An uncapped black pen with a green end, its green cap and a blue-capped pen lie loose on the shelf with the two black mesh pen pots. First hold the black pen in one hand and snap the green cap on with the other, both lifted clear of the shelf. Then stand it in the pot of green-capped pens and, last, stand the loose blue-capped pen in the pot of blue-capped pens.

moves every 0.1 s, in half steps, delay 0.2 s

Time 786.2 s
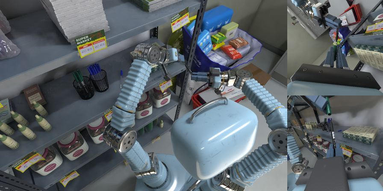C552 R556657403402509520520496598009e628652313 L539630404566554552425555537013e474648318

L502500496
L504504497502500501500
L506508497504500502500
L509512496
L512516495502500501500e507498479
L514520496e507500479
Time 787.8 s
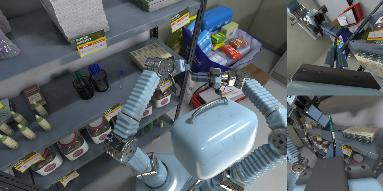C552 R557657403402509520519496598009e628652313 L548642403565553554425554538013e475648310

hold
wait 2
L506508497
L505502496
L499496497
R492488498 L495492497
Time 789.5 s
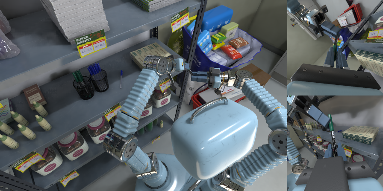C552 R556657403402508520520496598025e628652313 L546641403565554553425554538013e475648311

R501496498
R504492497
R512488495 L496496498
R523484492 L487496495501498503500
R534482491500500500520 L474496490504494505500
R550482488 L451494485507488508500
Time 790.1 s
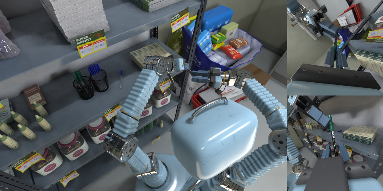C552 R557656403402508520520496598030e628652312 L546641403565554553425554538013e475648311

R561484485 L429492479508482514500
R562488486 L408490472513478518500
R557494488 L396490468514474519500
R542496491 L390490467516472520500
R529496493 L388490468515472522500
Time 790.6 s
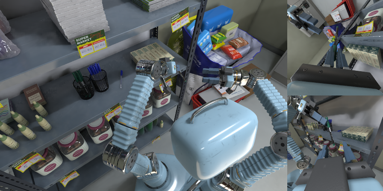C552 R570652401402508520520497598050e628652309 L532639399554555564416544532013e476650299

L388488468514474521500
R504498497 L386488467514472521500
L387488465515472522500
L387486465515472522500
L387486465515472522500e525520454
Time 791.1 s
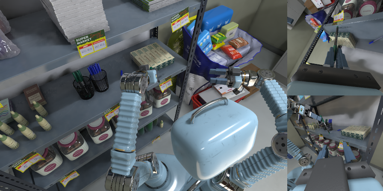C552 R577652399402508520520497598050e629652308 L503637391527552581404525516013e479655281

L387486465515472522500e525520459
L388484464516472520500e520520463
L388486464514472519500e518520467
L386484463514472519500e518518471
L388484464515472522500
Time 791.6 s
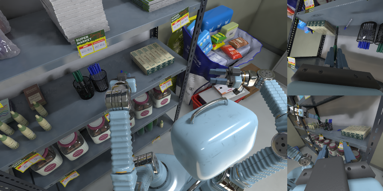C552 R577652399402508520520497598050e629652308 L474634383497543590400506494013e484661269

L388484464515472522500
L388484464515472522500
L394486469514474519500
L403490481512478516500
L417494498509484512500
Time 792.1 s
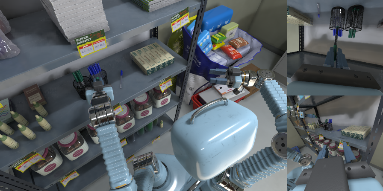C552 R577652399402508520520497598050e629652308 L445631373469527591405490470013e488665263

L432500515507488508500
L452504529
L467508532503496504500
L479506525
L486504517500500500500
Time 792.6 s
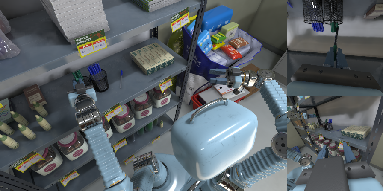C552 R577652399402508520520497598050e629652308 L426631374455517588411484458013e486664265

hold
hold
hold
hold
L500502500
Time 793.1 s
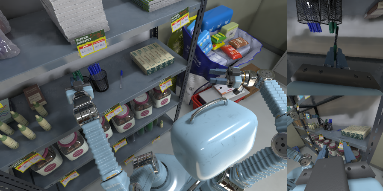C552 R577652399402508520520497598050e629652308 L422632378455517588411484457013e484662267

L499508502498500499500
L493518508490498492500
L489528517480498482500
L482536524471496475500
L476542530463494471500
L476544530465496472500
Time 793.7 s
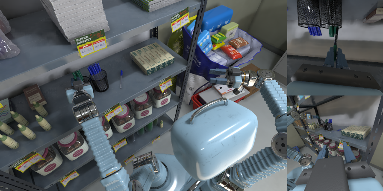C552 R577652399402508520520497598050e629652308 L421636380455525586410486458013e483660270

L480544528470496476500
L488536518479498484500
L492528510487498491500
L497516501
L498510499498500499500
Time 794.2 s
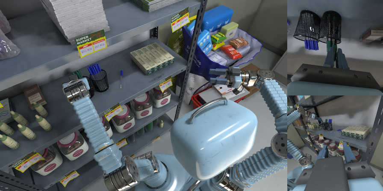C552 R576652399402508520520497598050e629652308 L416647387462557573410494457013e478653287

hold
hold
hold
L501496498500500500513
hold
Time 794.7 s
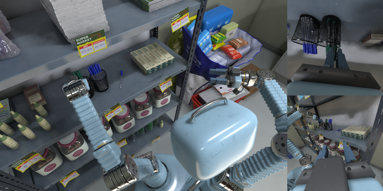C552 R577652399402508520520497598050e629652308 L416651388463559571410495457013e477653288

hold
hold
L500498496
L506494489
L512490479
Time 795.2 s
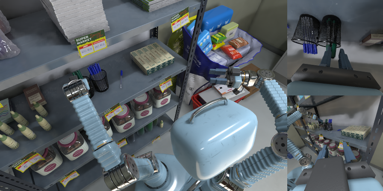C552 R576652399402508520520497598050e629652308 L416650388463560571410495457026e477653288

L521486466
L530484457497502501506
L542486461492508507500
L551492473486514513500
L560504499480520521500
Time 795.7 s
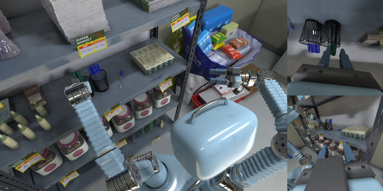C552 R576652399402508520520497598050e629652308 L421648381463560571409493458032e480654283

L565514522472526526500
L567520539470530529500
L566522545469532531500
L567522548468534533500
L564522549468536533500
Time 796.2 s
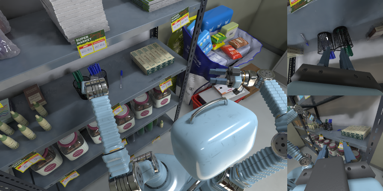C552 R577652399402508520520497598050e629652308 L437651385464567565407467482032e482654282

L563522548468536533500
L561520547468536533500
L559520546471536532500
L556520544471536532500
L554518543471536532500
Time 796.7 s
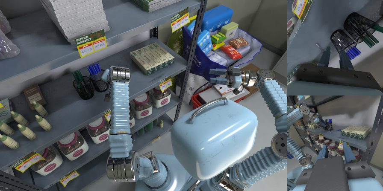C552 R577652399402508520520497598050e629652308 L453657398462573556423441524032e479651292

L553518545471538532500
L549518543474538531500
L547516544474538531500
L545516543474540531500
L540516543473540529500
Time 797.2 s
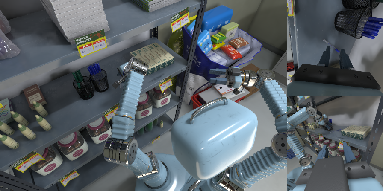C552 R577652399402508520520497598050e629652308 L467663409457575550456434561032e476649306

L537514541473542529500
L534514542476542528500
L531512540476542528500
L529512539476544528500
L525512539477544526500
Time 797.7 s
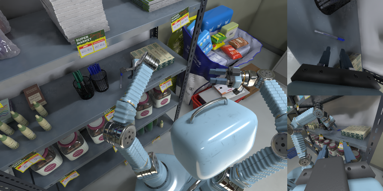C552 R577652399402508520520497598050e628652308 L477668421456576548500446584032e473649322

L519510536478544524500
L513508534476546523500
L510508533477548522500
L502506530478550520500
L496504528477550517500
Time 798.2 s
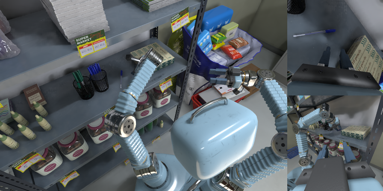C552 R577652399402508520520497598050e628652308 L482671431458577549545471584032e473651334

L489504524479550514500
L481504522478552511500
L471498516479552509500
L463496514478552506500
L452494508478552502500
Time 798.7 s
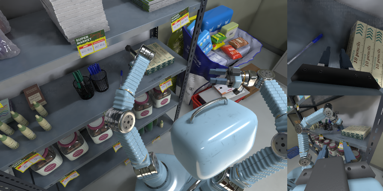C552 R577652399402508520520497598050e628652308 L480673438471582549581494559032e472652338

L445494504478552499500
L443492501481546497500
L446492498484540496500
L461492497488530498500e472526542
L472494496490520497500e467530539
